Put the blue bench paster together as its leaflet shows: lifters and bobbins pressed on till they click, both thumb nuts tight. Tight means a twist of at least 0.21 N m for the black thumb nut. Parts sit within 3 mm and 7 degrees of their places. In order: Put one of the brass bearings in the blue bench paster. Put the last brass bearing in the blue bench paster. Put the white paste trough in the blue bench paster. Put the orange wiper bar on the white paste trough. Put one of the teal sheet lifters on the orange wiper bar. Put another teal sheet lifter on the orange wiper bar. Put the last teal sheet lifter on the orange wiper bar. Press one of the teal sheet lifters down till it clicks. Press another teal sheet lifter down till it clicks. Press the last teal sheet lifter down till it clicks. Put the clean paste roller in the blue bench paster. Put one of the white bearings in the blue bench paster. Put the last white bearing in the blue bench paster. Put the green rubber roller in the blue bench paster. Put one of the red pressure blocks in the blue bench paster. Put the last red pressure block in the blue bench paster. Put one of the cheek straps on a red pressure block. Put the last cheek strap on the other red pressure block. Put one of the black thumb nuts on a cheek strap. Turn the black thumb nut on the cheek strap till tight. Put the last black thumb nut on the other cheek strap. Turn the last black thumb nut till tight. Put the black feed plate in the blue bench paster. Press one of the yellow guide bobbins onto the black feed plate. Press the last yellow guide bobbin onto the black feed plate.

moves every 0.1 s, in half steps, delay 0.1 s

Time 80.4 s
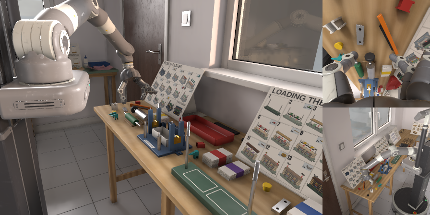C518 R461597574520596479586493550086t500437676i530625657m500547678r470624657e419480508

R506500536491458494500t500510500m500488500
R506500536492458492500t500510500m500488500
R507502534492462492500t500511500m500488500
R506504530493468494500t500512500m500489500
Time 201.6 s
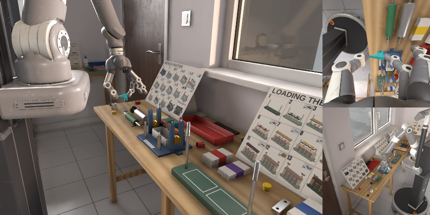C518 R457572505513598484590496544038t500468676i530601673m500530678r470602673e423426463

R574500424500498500500
R581500432i500499501
R587500440500498500500
R592500447
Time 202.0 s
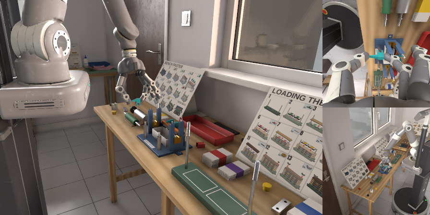C518 R474572488512598485589496546038t500468676i530601673m500530678r470600673e430423455

R594500454500498500500
R599500463500496498500
R600500465
R600506467500498498500
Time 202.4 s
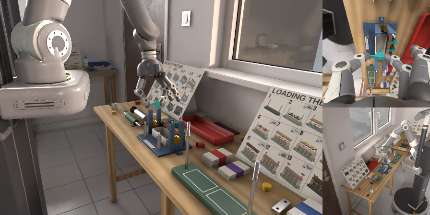C518 R496573479513598486588496548038t500468676i530600674m500530678r470600673e439424453

R597514469
R584534474500498500500
R564552481
R533560489
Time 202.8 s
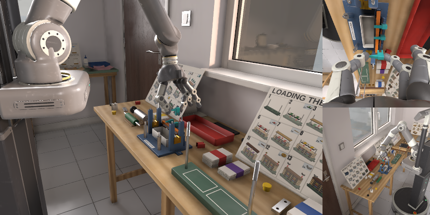C518 R516578472512598486587497549038t500468676i530600674m500530678r470600673e453430455

R509558496
R498542500
R498526502
R498514502i500501499m500494499
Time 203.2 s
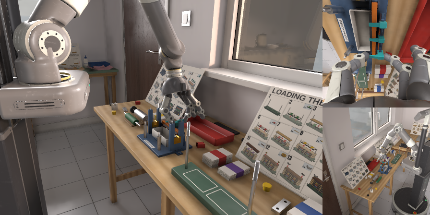C518 R518589471512598486587496549038t500468676i530600674m500530678r470600673e461437461

Rt500502499i500504498m500496499r500503499
R500500500i500507496r500506497
Ri500507496r500507496
Rt500503500i500506496r500506497
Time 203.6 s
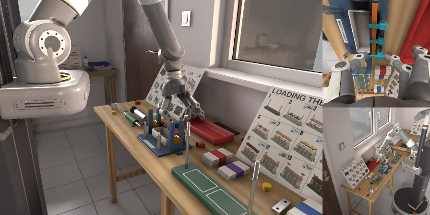C518 R518590472513598486587496549039t500468675i530604672m500530678r470604671e462438462

hold
hold
R500506500500498498500
R502512500501496496500i500501500
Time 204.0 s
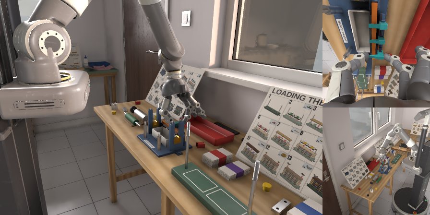C518 R518591472513598486587495549039t500468676i530609668m500530678r470609669e462438462

R500514500r500500499
R500512500r500501499
R500512500
R500510500
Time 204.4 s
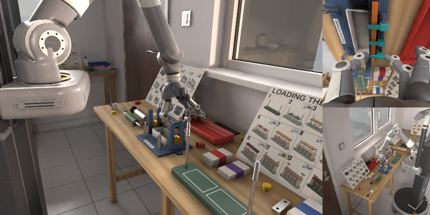C518 R518594472515598486586494550039t500468676i530610668m500530678r470609668e462440463

R500506500
R500502500
hold
hold
hold
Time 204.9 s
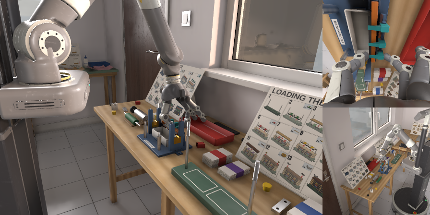C518 R518595472515598486586494550039t500468676i530610668m500530678r470610668e463441464

Rt500502500m500498500
Rt500499500m500499500
Rt500498500m500502500
Rt500497500m500503500
Rt500496500m500504500
Rt500494500i500504497m500506500r500504497
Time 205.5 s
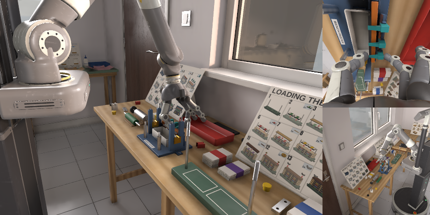C518 R518595472515598487586494550043t500466676i530610668m500532678r470610668e463441464

Ri500509493r500509494
Ri500511491r500511492
R500496500i500510492r500509493
R500488500i500507495r500505496
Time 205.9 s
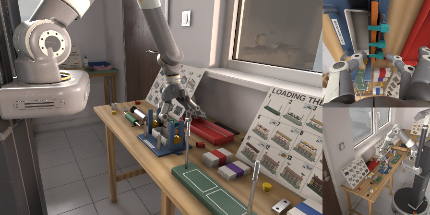C518 R518595472515598487586494550053t500461676i530619662m500537678r470621661e463440464

R500480500i500504497r500504496
R500476500r500503497
R502478498502500500500
R504480499505500503500i500501499
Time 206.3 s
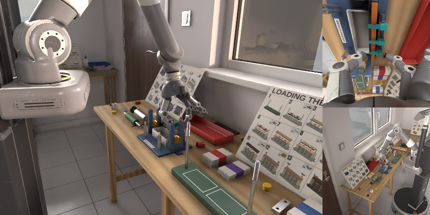C518 R518591472515598487586494551054t500460676i530624658m500537678r470624658e461438462

R506486499511500507500
R510490502515500505500
R510492502517500506500
R508494502515500507500t500505500m500495500
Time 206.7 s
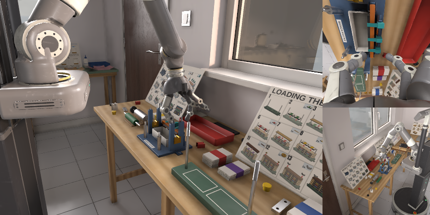C518 R520588472512599494586493550054t500460676i530625657m500538678r470624657e464435454

R508498500513500505500t500512500m500488500
R506504499511500505500t500513500m500488500
R502506500t500513500m500488500
R502504500t500513500m500487500
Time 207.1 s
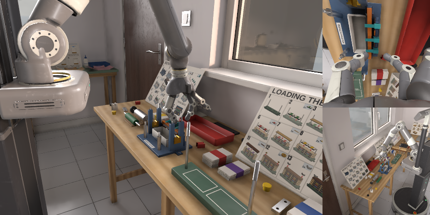C518 R521587472507600504586492550034t500470676i530625657m500527678r470624657e470435445

R500504500t500513500m500487500
Rt500507498i500498502m500491497r500499501
Rt500503500i500500501m500497500r500501500
Rt500504498i500499501m500494498r500499501
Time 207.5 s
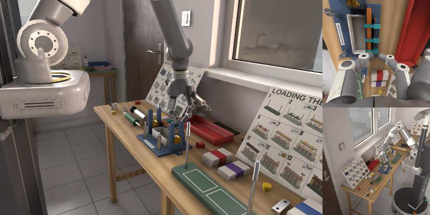C518 R521588472507600504586492550010t500482676i530625657m500515678r470624657e470435445

Rt500510496i500497503m500485494r500495504
Rt500504500i500500499m500496500r500499500
Ri500502498m500500502r500503497
Rt500501502m500501503
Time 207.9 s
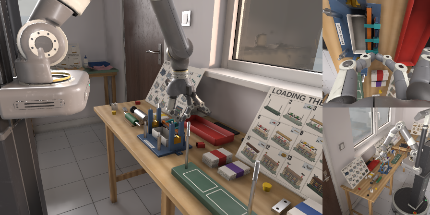C518 R521588472507600504587492549000t500487674i530622660m500507675r470618663e470435445

Rt500503501m500498501
Rt500504500
Rt500503499m500494498
Rt500512495i500495505m500481491r500501499
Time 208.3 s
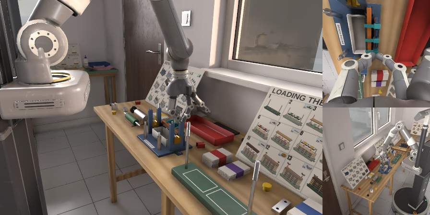C518 R521588472507600504587492549000t500488676i530625657m500508678r470620661e470435445

Rt500520490i500493506m500469482r500497502
Rt500523488i500493506m500466479r500494505
R500502500i500492506r500494505
R500508502i500492506r500495503
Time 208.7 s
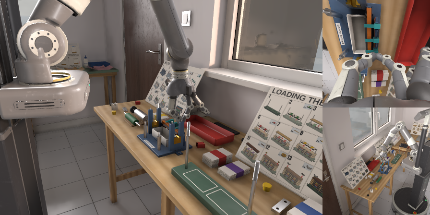C518 R521588472507600504587492549000t500490675i530618663m500506677r470614666e470435445

R500514502i500492506r500496503
R500516502i500492505r500496502
R502512500i500492505r500495503
R500510500i500494504r500497502
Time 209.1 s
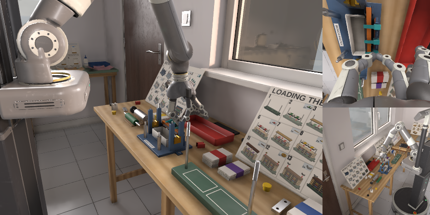C518 R521591473507600504587492549000t500490675i530607670m500506677r470607670e472437446

R500512500i500493504r500495503
Ri500495503
R500512500500500500500i500498501r500497501
Ri500498501r500498501
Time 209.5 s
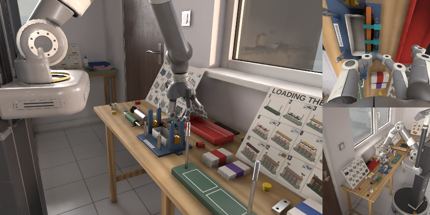C518 R521591473508600504586491549000t500490675i530601674m500506677r470602673e472437446

Rr500497501
R500510500r500496502
R500502500i500499500
R500492502i500499500r500496502
R490486516i500498500
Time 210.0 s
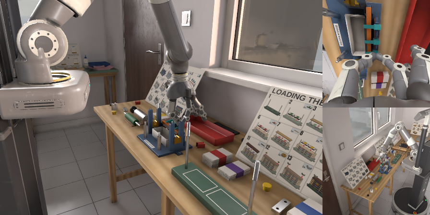C518 R521591473507600504586491549000t500490675i530599675m500506677r470598675e471437446

R480486532i500497501
R479496538i500496501r500498500
R482506533i500497501
R490512518r500499500
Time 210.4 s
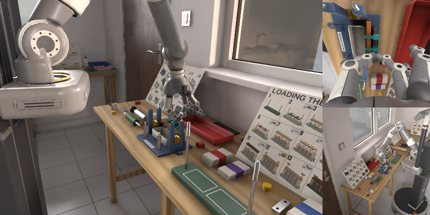C518 R517589480507600504586491549000t500490675i530595676m500506677r470595676e468436450

R497514505
R500512500
R500512500
R500512500
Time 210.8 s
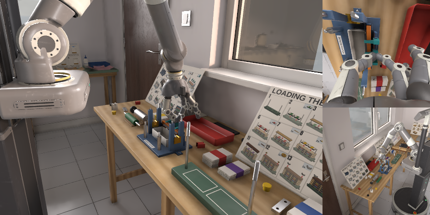C518 R517591481508600504587491549000t500490675i530594676m500506677r470595676e469437451

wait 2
R500502500
R500492502
R490486518
R480486532
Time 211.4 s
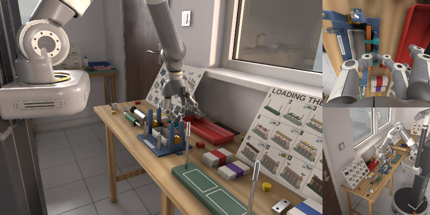C518 R516590482507600504587492549000t500490675i530594676m500506677r470595676e467436452

R480496536
R482506533
R490512518
R497512505
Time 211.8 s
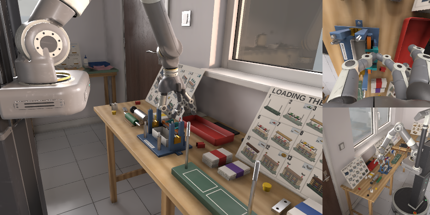C518 R512590489507600504586492549000t500490675i530594676m500506677r470595676e465437455

R500512500
R500512498
R500512500
hold
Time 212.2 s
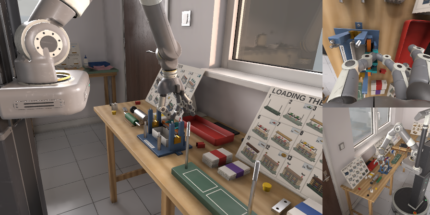C518 R512591489508600504586491549000t500490675i530594676m500506677r470595676e466438456

hold
R500498500
R500484500
R500476498e482486496
R500476498
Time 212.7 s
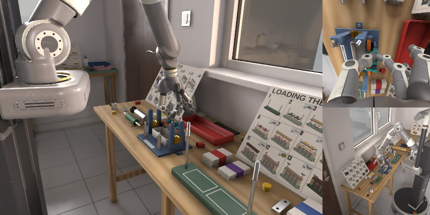C518 R512589489507600504586491549000t500490675i530594676m500506677r470595676e465437456

R500488500
hold
hold
Rt500516492m500473485
Rt500508498m500485494r500499501
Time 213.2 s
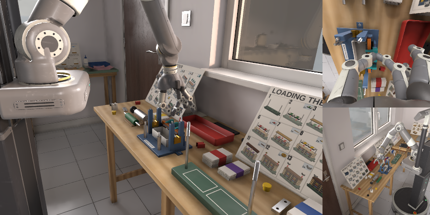C518 R512587489507600504586491549000t500490675i530594676m500506677r470595676e463435455

Rt500477509i500498501m500511504r500498501
Rt500445510i500497502m500556508r500497502
Rt500427502i500496502m500570504r500496501
Rt500438494m500571495r500497501
Rt500466493
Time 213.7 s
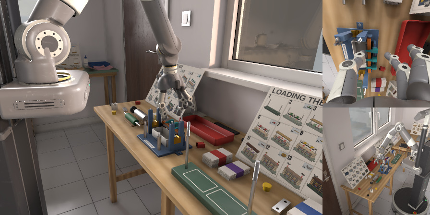C518 R512587489507600504586491549078t500448686i530592677m500549687r470592678e463435455

Rt500479492m500520494
Rt500488495
R500496500t500497496i500495500m500497499r500495500
R500482500t500508498i500488500m500489500r500488500
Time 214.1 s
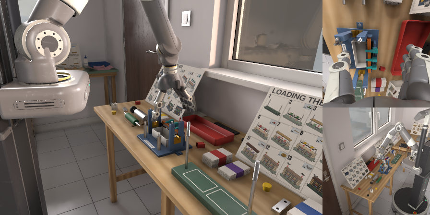C518 R512587489507600504586491549152t500410677i530590678m500590678r470590678e462435455

R498464502t500510499i500488500m500489500r500488500
R491442512498500500500t500510500i500489500m500489500r500489500
R480432526496500501500t500508500i500489500m500489500r500489500
R462446551493500505500t500507500i500489500m500490500r500489500
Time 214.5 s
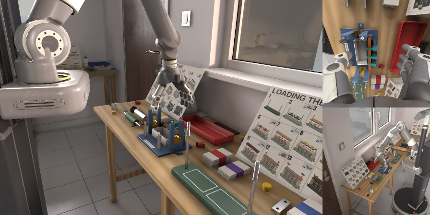C518 R511579490508600504586491550135t500419676i530577678m500577679r470577678e458431453

R446468574490500506500t500506500i500489500m500490500r500489500
R438488584488500506500t500507500i500489500m500489500r500489500
R436496584489500504500t500507500i500489500m500489500r500489500
R438498584489500504500t500508500i500489500m500489500r500489500
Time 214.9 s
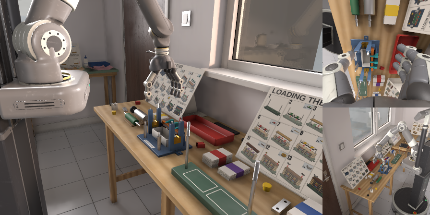C518 R498570507504600497587498550111t500428677i530562678m500563679r470562678e448431461

R438502584488500506500t500509499i500489500m500489500r500488500
R438506584488500506500t500510500i500488500m500489500r500488500
R438512583490498506500t500510500i500488500m500489500r500488500
R442530575491498504500t500510500i500488500m500488500r500488500
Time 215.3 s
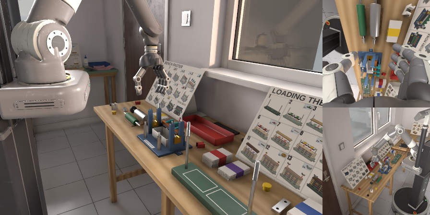C518 R486571524501599489587505549092t500436676i530550678m500551678r470550678e445436470

R450552567493500505500t500511500i500495500m500495500r500495500
R470572544495500503500t500510500i500495500m500495500r500495500
R488582518t500511500m500496500
R497574503t500511500
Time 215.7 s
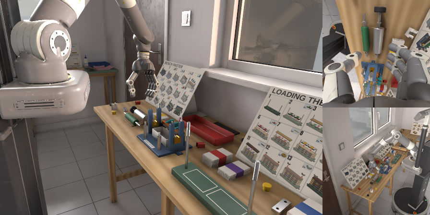C518 R476581538498598482586511549071t500448676i530541678m500542679r470540678e444447484

R500560498t500502499i500497499m500497499r500497499
R500542498t500509498i500494499m500493499r500494499
R500526498t500501500i500499500m500499500r500499500
R500510500t500509499i500497500m500497500r500497500
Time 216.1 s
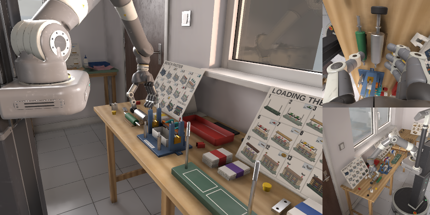C518 R475595538498598482586511549058t500456676i530537678m500537678r470536678e446455490

R500504500t500502500i500503500m500503500r500503500
Rt500501500r500503500
hold
hold
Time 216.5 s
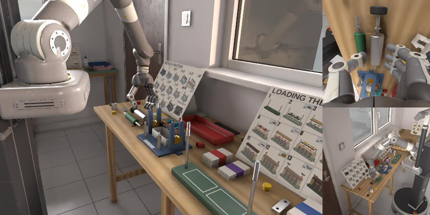C518 R475597538498598482586511549053t500461675i530537678m500537678r470537678e447456490

hold
R496512499
R492524500
R494534501
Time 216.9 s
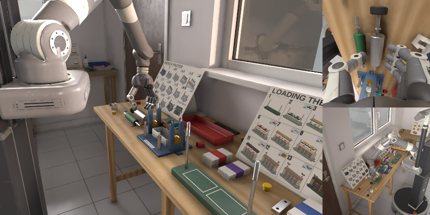C518 R474600538498598482586511550055t500460676i530538678m500538678r470538678e447458492

R498536502
R500530500
R500518500500500500500t500504500i500496500m500496500r500496500
R498510500t500511500i500489500m500488500r500489500
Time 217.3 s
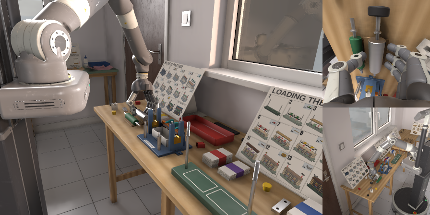C518 R474606539498598482586511549055t500460675i530538678m500538678r470538678e447461494

Rt500511500i500489500r500489500
Rt500503500i500499500m500499500r500499500
R500498498500498500500t500510498i500497499m500497499r500497499
Rt500519493i500492497m500492497r500492497
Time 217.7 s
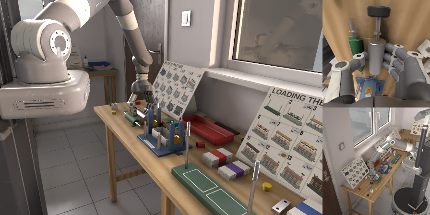C518 R474607538498598482586511550041t500467676i530532678m500531678r470531678e448462494

R502498500500500500500t500523492i500487497m500487497r500488497
R502490500m500487497
R500480500t500522493i500486497m500486497r500487497
R500472500m500486496
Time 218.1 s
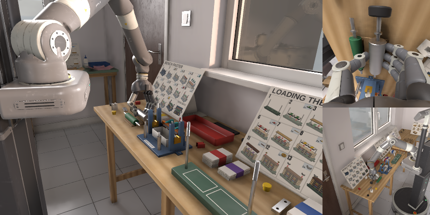C518 R474605538498598482586511550037t500470675i530531678m500530678r470530677e448462494

R500468500
R500472500t500522492
R500480500
hold
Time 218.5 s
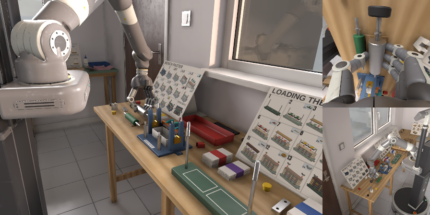C518 R474600538498598482586511550037t500469675i530530678m500530678r470529677e447458492

R500496500
hold
hold
R499494514500506500500
R499492531500514500500
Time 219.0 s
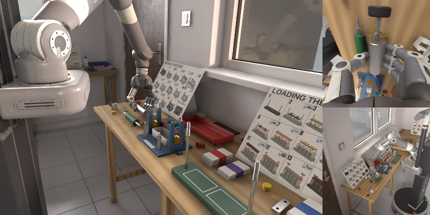C518 R474599539498598482586511549037t500469675i530530678m500530678r470529677e446457491

R500496553500522500500
R498500571500530500500
R498502582500532500500
R498504584500532500500
